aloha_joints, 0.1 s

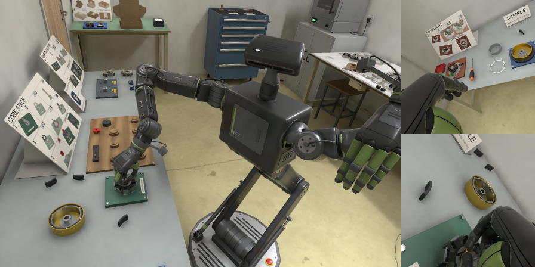R joints 103 52 -114 119 48 -61 75, 501 -200 43, 7 -6 -100, 99 9 7, 0, tips 17 35 106, 19 54 108, 7 43 71, -10 41 62, -22 40 57. L joints 30 124 17 97 125 -93 15, 282 404 438, 0 0 -100, -100 0 0, 96, tips 15 12 123, 21 -106 124, 4 -106 125, -13 -107 122, -28 -104 102. Torso joints 345. Base. Camera 804 495 774, -57 -60 -56, -76 65 7
[0.528, 2.164, 0.292, 1.695, 2.174, -1.625, 0.267, 1.00, 0.015, 0.012, 0.123, 0.021, -0.106, 0.124, 0.004, -0.106, 0.125, -0.013, -0.107, 0.122, -0.028, -0.104, 0.102, 1.800, 0.909, -1.994, 2.069, 0.841, -1.070, 1.312, 0.00, 0.017, 0.035, 0.106, 0.019, 0.054, 0.108, 0.007, 0.043, 0.071, -0.010, 0.041, 0.062, -0.022, 0.040, 0.057, 0.345, 0.000, 0.000, 0.000]

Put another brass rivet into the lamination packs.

[0.528, 2.164, 0.292, 1.695, 2.174, -1.625, 0.267, 1.00, 0.015, 0.012, 0.123, 0.021, -0.106, 0.124, 0.004, -0.106, 0.125, -0.013, -0.107, 0.122, -0.028, -0.104, 0.102, 1.794, 0.909, -1.995, 2.065, 0.835, -1.066, 1.313, 0.00, 0.018, 0.037, 0.105, 0.019, 0.052, 0.107, 0.006, 0.043, 0.071, -0.010, 0.041, 0.063, -0.022, 0.040, 0.057, 0.345, 0.000, 0.000, 0.000]
